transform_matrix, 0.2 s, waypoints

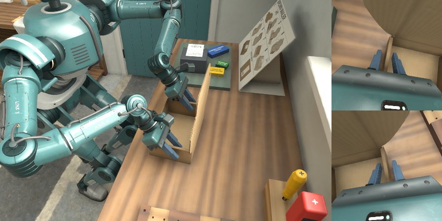R 538 -222 805, 60 2 -80, 3 -100 0, 30. L 527 1 808, 59 3 -81, 5 -100 -1, 30. Base. Camera 688 -669 1430, -27 67 -69, 94 34 -4
right matrix: 0.797 0.032 0.604 0.538 0.026 -0.999 0.019 -0.222 0.604 0.000 -0.797 0.805; gripper: 0.030
left matrix: 0.809 0.046 0.586 0.527 0.033 -0.999 0.034 0.001 0.586 -0.009 -0.810 0.808; gripper: 0.030
base: 0.000 0.000 0.000

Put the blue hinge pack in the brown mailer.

right matrix: 0.796 0.093 0.598 0.536 0.086 -0.996 0.040 -0.226 0.599 0.019 -0.800 0.847
left matrix: 0.818 0.072 0.571 0.512 0.056 -0.997 0.046 0.016 0.572 -0.006 -0.820 0.856
